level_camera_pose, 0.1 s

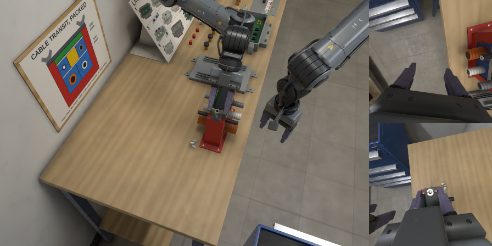R 105 704 559, -20 82 -54, -94 -1 34, 38. L 289 773 520, 0 100 0, -72 0 70, 70. Base. Camera 894, 0 81 58, 100 0 0
R526676390480582446406499534038 L572693380500600500428500570070 B500500500

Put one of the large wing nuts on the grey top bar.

R526677389479582446406498535032
